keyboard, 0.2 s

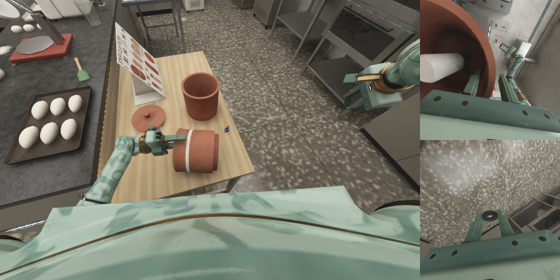R 473 350 341, 22 91 36, -9 -35 93, 32. L -100 466 253, 99 -2 10, -2 -100 0, 40. Base. Camera 650, 0 88 48, 100 0 0

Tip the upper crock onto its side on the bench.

R> x10 L> a44 f6 s3 z28
